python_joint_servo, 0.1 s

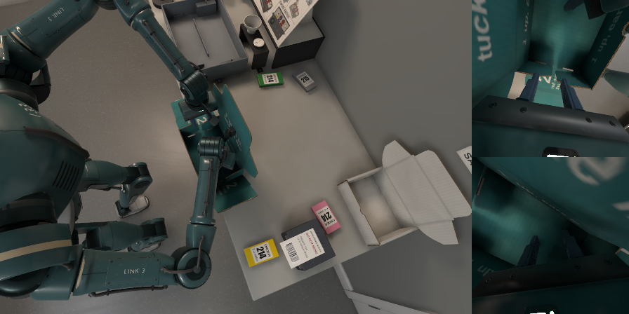R joints 62 23 -76 91 56 -84 17, 496 -53 818, 20 8 -98, 73 -67 9, 46. L joints 108 21 -125 95 104 -62 -21, 472 95 881, 4 2 -100, -100 -6 -4, 43. Torso joints 371. Base. Camera 378 -329 1682, 18 30 -94, 93 -36 7
right.servo_j([1.083, 0.400, -1.320, 1.590, 0.984, -1.463, 0.288])
right.gripper.move(0.046)
left.servo_j([1.882, 0.359, -2.182, 1.652, 1.807, -1.075, -0.361])
left.gripper.move(0.043)
torso.move(0.371)
base.move(0.000, 0.000, 0.000)

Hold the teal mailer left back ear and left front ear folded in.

right.servo_j([1.072, 0.391, -1.338, 1.568, 0.963, -1.450, 0.288])
left.servo_j([1.858, 0.352, -2.190, 1.626, 1.810, -1.067, -0.380])
left.gripper.move(0.045)
torso.move(0.368)
